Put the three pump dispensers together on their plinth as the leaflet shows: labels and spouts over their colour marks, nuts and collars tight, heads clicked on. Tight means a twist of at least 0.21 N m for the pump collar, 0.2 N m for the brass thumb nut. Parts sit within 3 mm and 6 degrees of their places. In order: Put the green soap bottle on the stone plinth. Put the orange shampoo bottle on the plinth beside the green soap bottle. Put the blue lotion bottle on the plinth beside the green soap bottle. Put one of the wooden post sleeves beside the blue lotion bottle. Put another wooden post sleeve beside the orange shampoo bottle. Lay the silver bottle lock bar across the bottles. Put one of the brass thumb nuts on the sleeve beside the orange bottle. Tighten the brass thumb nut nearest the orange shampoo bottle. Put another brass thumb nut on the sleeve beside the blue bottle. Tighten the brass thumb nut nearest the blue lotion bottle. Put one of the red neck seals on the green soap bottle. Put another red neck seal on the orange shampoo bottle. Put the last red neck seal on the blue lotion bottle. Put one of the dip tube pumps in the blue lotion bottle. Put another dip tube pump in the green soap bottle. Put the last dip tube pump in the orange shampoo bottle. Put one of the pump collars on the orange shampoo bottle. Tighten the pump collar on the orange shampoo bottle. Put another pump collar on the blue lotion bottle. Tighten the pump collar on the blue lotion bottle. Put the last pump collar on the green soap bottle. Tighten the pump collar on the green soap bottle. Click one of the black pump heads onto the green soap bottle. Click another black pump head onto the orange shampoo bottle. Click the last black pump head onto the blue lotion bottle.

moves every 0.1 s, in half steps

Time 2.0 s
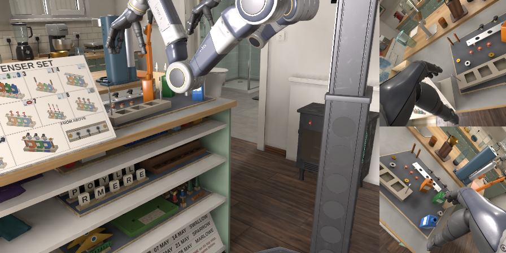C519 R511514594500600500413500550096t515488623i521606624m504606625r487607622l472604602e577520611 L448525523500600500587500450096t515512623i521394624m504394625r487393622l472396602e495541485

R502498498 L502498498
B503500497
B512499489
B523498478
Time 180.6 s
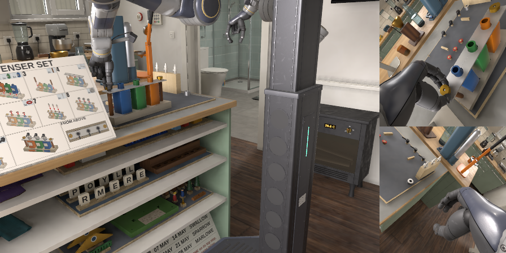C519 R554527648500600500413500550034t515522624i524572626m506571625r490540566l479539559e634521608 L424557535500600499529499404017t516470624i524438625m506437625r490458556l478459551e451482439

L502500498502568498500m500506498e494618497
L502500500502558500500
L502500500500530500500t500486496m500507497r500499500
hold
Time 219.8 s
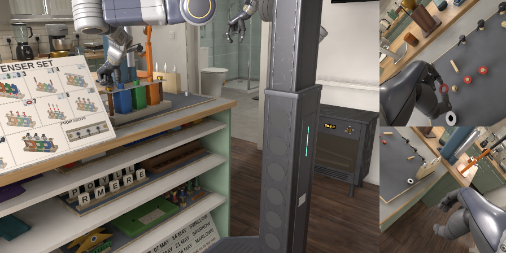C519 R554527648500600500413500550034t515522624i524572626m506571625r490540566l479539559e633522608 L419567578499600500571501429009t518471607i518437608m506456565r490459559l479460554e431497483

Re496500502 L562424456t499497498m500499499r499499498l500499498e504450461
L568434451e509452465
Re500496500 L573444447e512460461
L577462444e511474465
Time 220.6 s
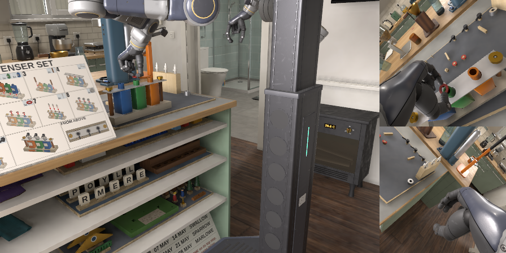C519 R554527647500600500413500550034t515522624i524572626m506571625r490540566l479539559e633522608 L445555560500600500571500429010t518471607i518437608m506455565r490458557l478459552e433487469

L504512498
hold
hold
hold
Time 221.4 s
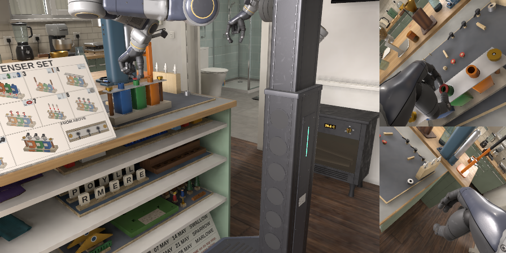C519 R554527648500600500413500550034t515522624i524572626m506571625r490540566l479539559e633522608 L445556560501600497571497429010t518471607i518437608m506455565r490458557l478459552e433487470

L502504498
L502508498
L500506498
hold
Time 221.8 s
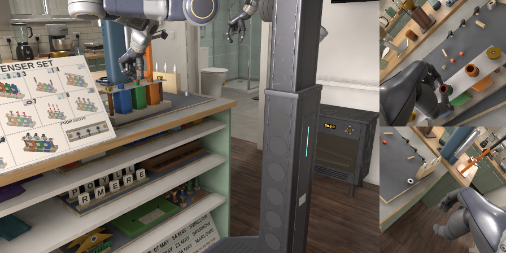C519 R554527648500600500413500550034t515522624i524572626m506571625r490540566l479539559e633522608 L445557560501600496571496429010t518471607i518437608m506455565r490458557l478459552e433488471

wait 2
Lt500499499i500502499
Lt500501500i500501500
Lt500502500i500498500
L502498498t500503501i500497500
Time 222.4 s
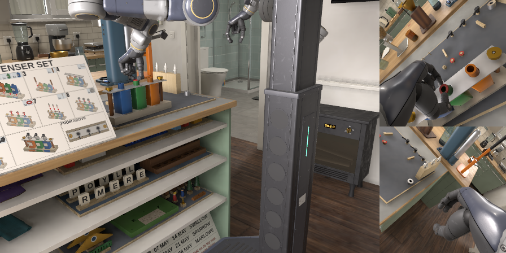C519 R554527648500600500413500550034t515522624i524572626m506571625r490540566l479539559e633522608 L445557560501600496571496429011t518472607i518437608m506455565r490458557l478459552e433488471

L502486498t500504501i500495500
L500472502t499507500i499491500m500501504r500500502l500500502e500478500
L494470519500508500500t499505499i499493499m500500506e499476510
L486476542502516500500m500500506r500501506l501503504e496488520
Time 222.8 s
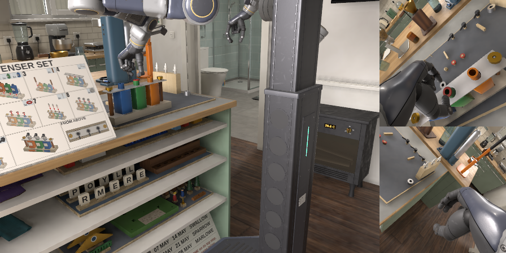C519 R554527648500600500413500550034t515522624i524572626m506571625r490540566l479539559e633521608 L444553561501600496569496428021t517478607i517429608m506456568r490459559l478459553e433484472

L478498564502524500500m500500505r500500504l501502504e492506537
L473518579502530500500m500501504r500500503l500500503e489520549
L472536583504530500500r500500502l500500503e489532555
L472546581504530500500r500500502e491538557
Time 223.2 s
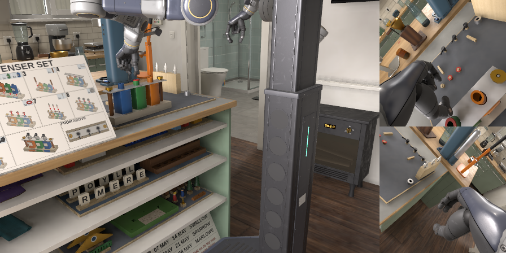C519 R554527648500600500413500550034t515522624i524572626m506571625r490540566l479539559e633521608 L438556578501600497553497415022t517479607i517427607m506457574r490459563l478460557e431488482

L475554577504530500500r500500502e493544557
L477560573504528502500r500500502l501500501e497544557
L478568566504526502500e503548556
L479572558504522502500r500501501e507554550
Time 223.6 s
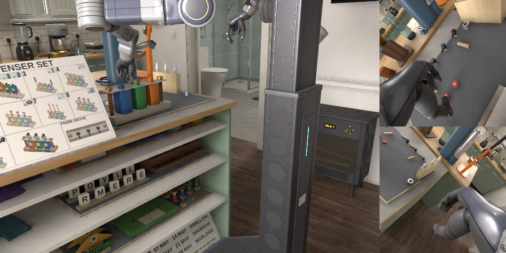C519 R554527648500600500413500550034t515522624i524572626m506571625r490540566l479539559e634522608 L433569594501600498534498406022t517479607i517427607m506457574r490459566l479461559e430497495

L486576540504516502500e508550545
L492576523502510500500
L497558510
L500542500
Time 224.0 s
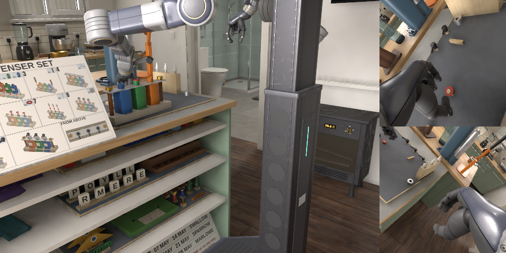C519 R554527648500600500413500550034t515522624i524572626m506571625r490540566l479539559e634522608 L431584601501600499526499403022t517479607i517427607m506457574r490460566l479461559e432507502

L502534496
L500526496
L502514496
L502504498
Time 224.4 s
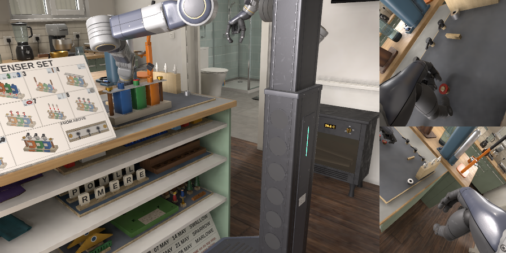C519 R554527648500600500413500550034t515522624i524572626m506571625r490540566l479539559e634522608 L431590601500600500526500403022t517479607i517427607m506457574r490460566l479461559e433510502

hold
hold
L500498498
L500498498502502502500t500496500i500504500
L500500498t500495500i500505500
